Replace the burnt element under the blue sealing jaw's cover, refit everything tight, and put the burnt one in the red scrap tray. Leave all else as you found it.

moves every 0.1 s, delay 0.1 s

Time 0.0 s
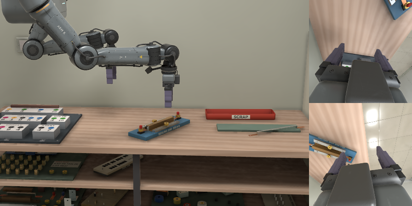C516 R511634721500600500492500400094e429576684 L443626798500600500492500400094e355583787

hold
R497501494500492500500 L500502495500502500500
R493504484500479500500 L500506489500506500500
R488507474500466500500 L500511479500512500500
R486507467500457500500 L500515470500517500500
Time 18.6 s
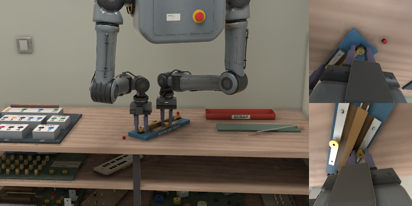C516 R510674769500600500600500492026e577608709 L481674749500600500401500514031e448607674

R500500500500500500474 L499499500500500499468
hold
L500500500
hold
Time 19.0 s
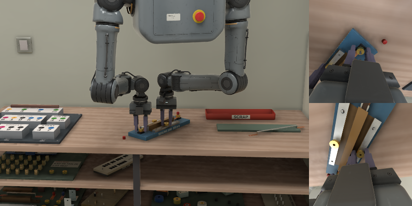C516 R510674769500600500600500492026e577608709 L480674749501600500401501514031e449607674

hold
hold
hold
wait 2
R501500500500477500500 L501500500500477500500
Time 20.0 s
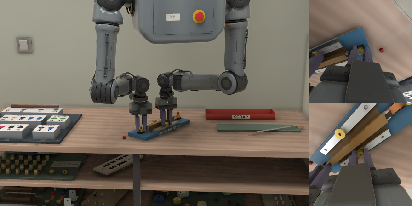C516 R510674769499600500584500554022e577608710 L480674749500600500413500451021e449607669

R501500500500445499500 L501500500500445500500
R501500500500445499500 L501500500500445500500
R501500500501445500500 L501500500500444500500
R501500500501446500500e497499516 L501500500500444500500
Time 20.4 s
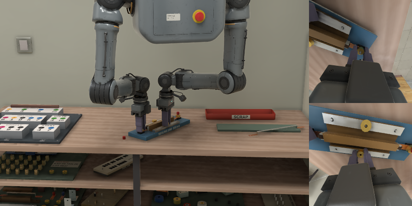C516 R510674769500600500526501597022e576608713 L480674749500600500467500406021e449606666

R501500500501446500500 L501500500500444500500
R501500500501445500500 L501500500500445500500
R501500500501445500500 L501500501500445500500
R501500500501445500500e502498513 L501500501500444500500
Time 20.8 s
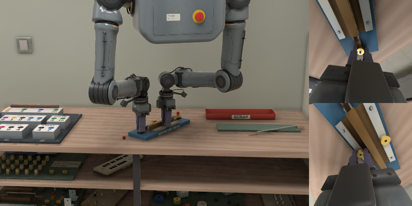C516 R510674769500600499446501584022e574607719 L480674749500600500548500412021e449606664

R501500500501446500500e503499504 L501500501500445500500
R501500500501446500500e503500501 L501500501500445500500
R501500500501445501500e504500501 L501500501500444500500
R501500500500445501500e504500500 L501500501500445500500
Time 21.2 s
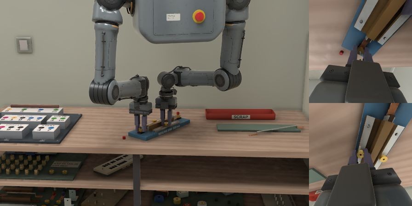C516 R510674769500600499401501517022e573607723 L480674749500600500597500477021e450606665

R501500500500445501500e504499500 L501500501500445500500
R501500500500445501500e503500500 L501500501500445500500
R501500500500446501510e502501499 L501500501500445500510e511503511
R501500500500446501505e501500501 L501500501500445500500
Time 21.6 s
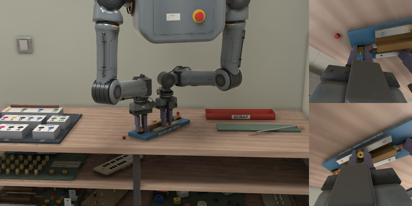C516 R510674769501600500422500438022e574607723 L480674749500600500582500557021e452606668

R501500500500453501500e501500503 L501500501500452500500
R501500500500491501500 L501500501500491500500
R499500500500532501500 L501500500500532500500
R498500499500552500500 L498500499500551500500
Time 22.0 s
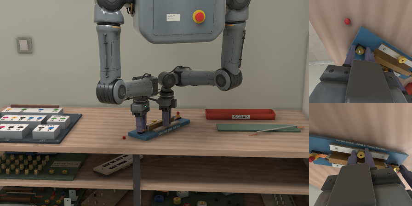C516 R511674770500600500465500406027e574607723 L481674749500600500541500591031e455607671

R499500500500555500500 L499500500500555500500
R500500501500555500500 L500500501500555500500
R501500500500555500500 L500500500500555499500
R500499500500554500500 L499500499500554499500
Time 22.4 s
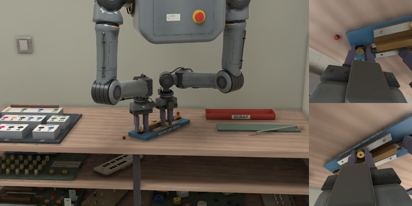C516 R510674769500600499408500461027e575608716 L481674749499600500594501534031e451607668

R500500500500554500500 L500500499500554500500
R500500501501554500500 L501500501500554500500
R500500500501554500500 L500500501500554500500
R500500500500554500500 L500500500500554500500
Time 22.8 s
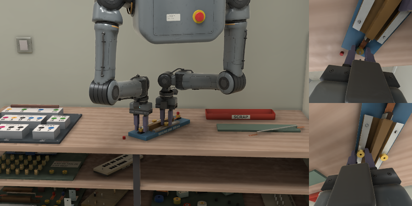C516 R510674769500600500409500541027e576608711 L480674749499600500588500453031e450606665

R499500500500554500500 L500500499500554500500
R499500500500554500500 L500500500500554499500
R501500500500554500500 L500500500500555499500
R501500500500555500500 L501500500500555500500
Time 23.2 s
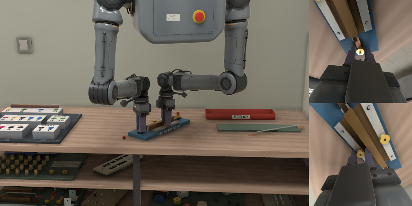C516 R510674769500600500469500595027e577608709 L480674749500600500526500403031e449606665

R500500500500555500500 L500500501500554500500
R499500501500554500500 L500500501500554500500
R500500500500554500500 L500500500500554500500
R500500500500554499500 L500500500500554500500
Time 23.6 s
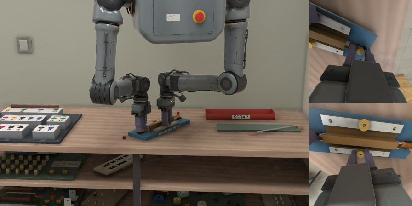C516 R510674769499600500549500587027e576608709 L480674749500600500446500416031e449606667

R500500500500554499500e489499504 L500500500500554500500
R500500501500554500500 L501500500500554500500e501500510
R500500500500551500473 L500500500499551500469
R501500500500533500500 L500500499499533500500
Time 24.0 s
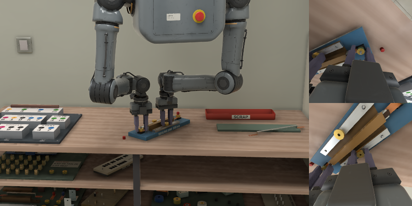C516 R510674769500600500597500523027e572608710 L480674749500600501401500483031e448607672

R501500500500514500500 L500500501500514500500
R499500500500504500500
hold
R500500500
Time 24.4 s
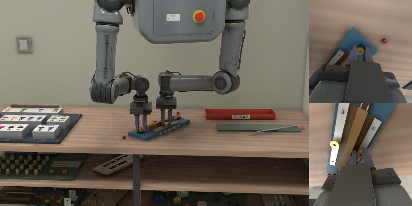C516 R510674769500600500600500491022e570608710 L480674749500600500401500515022e449607674

hold
hold
hold
R500500500500477500500 L500500499500477499500
R500500500500453500500 L500500499500454499500
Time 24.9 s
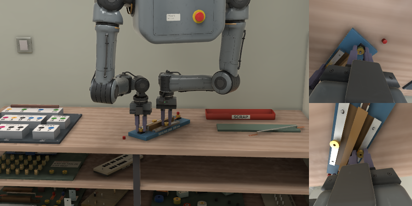C516 R510674769500600500600500491021e570608710 L480674749500600500401500514022e449607674

R500500500500445500500 L501500499500446500500
R500500500500445500500 L501500499500445500500
R500500500500445500500 L501500499500444499500
R500500500501445500500 L501500500500444500500
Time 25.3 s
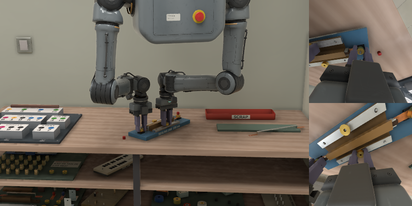C516 R510674769500600500578500562021e574608709 L480674749500600500418500443022e449607669

R501500500501445500500 L501500500500444500500
R501500500501445500500 L501500500501444500500
R501500500501445500500 L501500500501444500500
R501500500501445500500 L501500500501444500500
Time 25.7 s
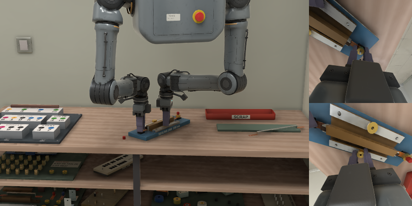C516 R510674769500600500506500600021e576608709 L480674749500600500487500401022e450606666

R501500500501446500500 L501500500501444500500
R501500500501446500500 L501500501501444500500
R500500500501445500500 L501500501501444500500
R500500500501445500500 L501500501501444500500
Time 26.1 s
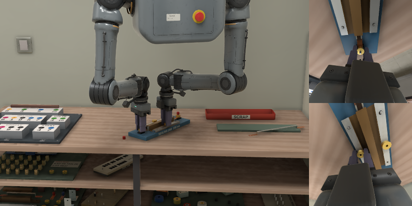C516 R510674769500600499430500572021e576608710 L480674748500600500565500424022e450606664

R500500500501445500500 L501500501500444500500
R500500500501445500500 L501500501500444500500
R500500500501445500500e499499509 L500500501500444501500
R500500500500446500500 L500500501500445501500
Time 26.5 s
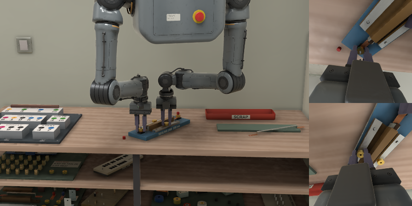C516 R510674769500600500400500496021e575608714 L480673748500600500600500497022e451606665

R500500500500445501500 L500500501500444501500e507502512
R500500500500445501510 L500500501500444501510
R500500500500446500505 L500500501500444500500
R500500500500453500500e500499512 L499500501500451500500
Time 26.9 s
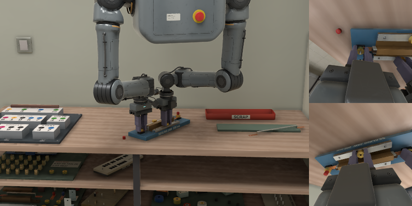C516 R510673769501600500436500423021e574607720 L480673748500600500569500572022e454607669

R500500500500491501500 L499500501500490501500
R500500500500533501500 L500500500500532500500
R499500500500552500500 L499500499500552500500
R499500500500555500500 L499500499500555500500
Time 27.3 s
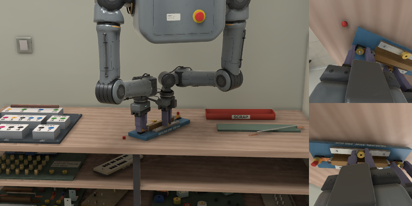C516 R510673769500600500449500414026e574607720 L480673749500600500557500582032e455607670

R500500501500555500500 L500500501500554500500
R501500500500555500500 L501500501500554500500
R500500500500554500500 L500500500500554500500
R500500500501554500500 L500500499500554500500
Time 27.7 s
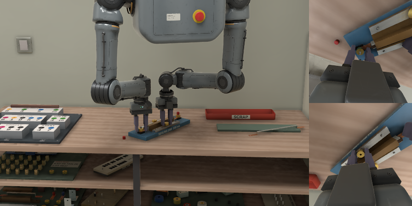C516 R510673769500600499402500481026e575608714 L480674749500600500599500514032e451606666

R500500500501554500500 L500500500500554500500
R501500500500554500500 L500500500500554500500
R500499500500554500500 L500500500500554500500
R499499500500554500500 L500500500500554500500
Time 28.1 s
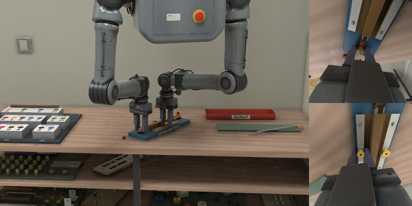C516 R510674769500600500419500559026e577608710 L480673749499600500577501436032e449606665

R500500500500554500500 L500500500500555500500
R500501500500554500500 L500500500500555500500
R500500500500554500500 L500500500499554500500
R500500501500555500500 L501500500499554500500
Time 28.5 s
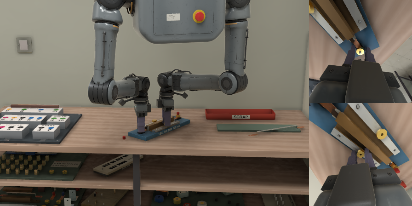C516 R510673769500600500489500599026e577608709 L480673749499600501505501400032e449606665

R500500501500555500500 L501500501500554499500
R500500500500554500500 L500500501500554499500
R500500500500554500500 L500500500500555500500
R500500500500554500500 L500500500500554500500e500501508
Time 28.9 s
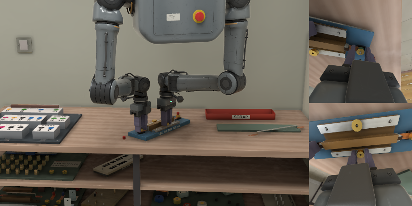C516 R510673769500600500566500575026e575608709 L480674749500600500430500429032e450606668

R500500500500554500500 L500500500500554500500
R500500500500551500474e486500504 L500500500500551500468
R500500501500533500500 L499500500500533500500
R499500500500514500500 L499500500499514500500
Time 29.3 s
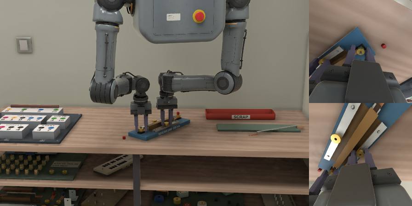C516 R510673769500600500600501498026e570608710 L480674749500600501400500508032e448607673

R501500500
L500500500500500500500
hold
hold
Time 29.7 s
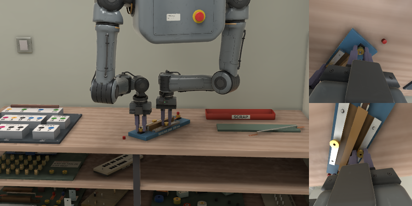C516 R510674769500600500600500491021e569608710 L480673749500600500401500515020e449607673

R500500501500500500500
hold
hold
R500500501500477500500 L500500500500477500500
R500500501500453500500 L500500500500454500500
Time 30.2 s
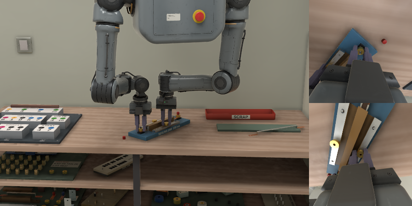C516 R510674769500600500600500495021e569608710 L480673749500600500401500510020e449607673

R500500501500445500500 L500500500500445500500
R500500501500444500500 L500500500500444500500
R500500501500444500500 L500500500500444500500
R500500501500444500500 L500500500500444500500
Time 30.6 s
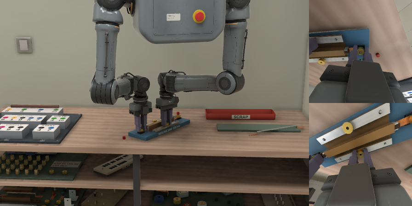C516 R510673769500600500572500569021e574608709 L480673749500600500424500435020e450607668

R500500501500443500500 L500500500500444500500
R500500500501443500500 L500500500500444500500
R500500500501444500500 L500500500500444500500
R500500500501445500500 L500500500500445500500
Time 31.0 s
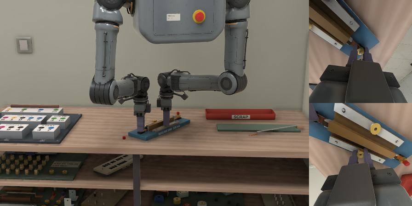C516 R510673769500600500496500600021e576608709 L480673749500600500498500400020e449606665

R500500500501445500500 L500500500500445500500
R500500500501445500500 L500500500500446500500
R500500500501445500500 L500500500500446500500
R500500500501445500500 L500500500500445500500
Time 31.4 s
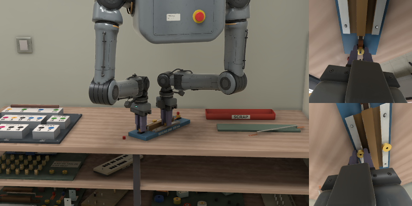C516 R510673769500600499423500564021e576608710 L480673749500600500573500432020e449606664

R500500500501445500500 L500500500500445500500
R500500500501445500500 L500500500500445500500
R500500500500446500500e499499507 L500500500500445500500
R500500500500446500500 L500500500500445500500
